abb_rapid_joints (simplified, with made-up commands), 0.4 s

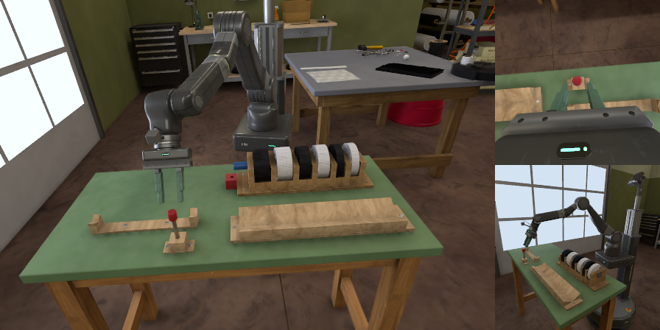R joints 5 56 45 12 52 -25, 829 -98 148, 47 12 -87, 25 -97 1, 36. Torso joints 409. Base. Camera 1356 231 580, -83 -21 -51, -21 98 -5
MoveAbsJ [5.2,55.7,44.9,11.7,51.9,-24.7], v10, fine, tool0;
g_MoveTo 35.9;
Set_torso [409.4];
Set_base [0.0,0.0,0.0];

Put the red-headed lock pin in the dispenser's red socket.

MoveAbsJ [4.9,58.2,43.3,11.7,51.0,-24.5], v60, fine, tool0;
Set_base [0.0,0.2,0.0];
